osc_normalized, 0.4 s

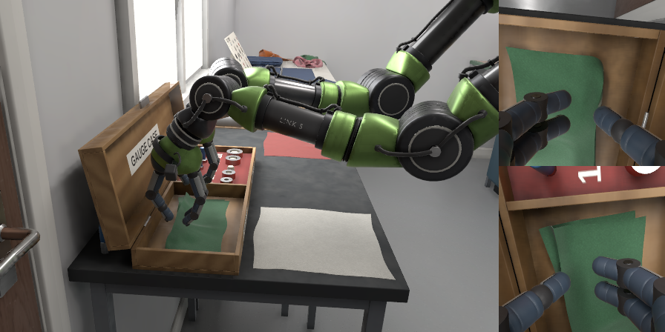R 721 -89 78, 0 0 -100, -100 0 0, 18, tips 0 -18 145, 12 17 146, -12 17 146. L 721 78 78, 0 0 -100, 100 0 0, 18, tips 0 18 145, 12 -17 147, -12 -17 147. Base. Camera 556 800 464, 5 -93 -36, -100 -6 3

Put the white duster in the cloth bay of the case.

[-0.045, 0.002, 0.061, 0.000, 0.000, 0.000, 0.70, 0.000, 0.000, 0.000, 0.000, 0.000, 0.000, 0.000, 0.000, 0.000, -0.046, 0.001, 0.061, 0.000, 0.000, 0.000, 0.71, 0.000, 0.000, 0.000, 0.000, 0.000, 0.000, 0.000, 0.000, 0.000, 0.000, 0.000, 0.000]
